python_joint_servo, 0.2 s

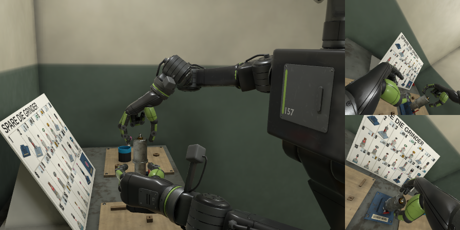R joints 73 64 -67 130 52 -95 79, 437 -267 157, -1 0 -100, 94 -34 -1, 51, tips 15 13 124, 24 79 125, 6 80 126, -10 41 62, -22 40 56. L joints 37 34 -52 97 123 -19 17, 499 -25 162, -18 -98 0, -98 18 0, 25, tips 15 -19 124, 15 -74 125, 7 -43 74, -10 -40 66, -21 -39 59. Torso joints 443. Base. Camera 651 616 415, -33 -92 -20, -94 33 2
right.servo_j([1.268, 1.116, -1.170, 2.272, 0.909, -1.664, 1.386])
right.gripper.move(0.051)
right.move_thumb(0.015, 0.013, 0.124)
right.move_index(0.024, 0.079, 0.125)
right.move_middle(0.006, 0.080, 0.126)
right.move_ring(-0.010, 0.041, 0.062)
right.move_little(-0.022, 0.040, 0.056)
left.servo_j([0.652, 0.597, -0.908, 1.686, 2.149, -0.327, 0.298])
left.gripper.move(0.025)
left.move_thumb(0.015, -0.019, 0.124)
left.move_index(0.015, -0.074, 0.125)
left.move_middle(0.007, -0.043, 0.074)
left.move_ring(-0.010, -0.040, 0.066)
left.move_little(-0.021, -0.039, 0.059)
torso.move(0.443)
base.move(0.000, 0.000, 0.000)

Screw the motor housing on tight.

right.servo_j([1.301, 1.265, -1.199, 2.245, 1.081, -1.313, 0.927])
right.gripper.move(0.050)
right.move_thumb(0.015, 0.015, 0.124)
right.move_ring(-0.010, 0.040, 0.063)
right.move_little(-0.022, 0.040, 0.057)
left.servo_j([0.663, 0.605, -0.917, 1.695, 2.145, -0.318, 0.313])
left.gripper.move(0.024)
left.move_index(0.015, -0.075, 0.126)
torso.move(0.439)
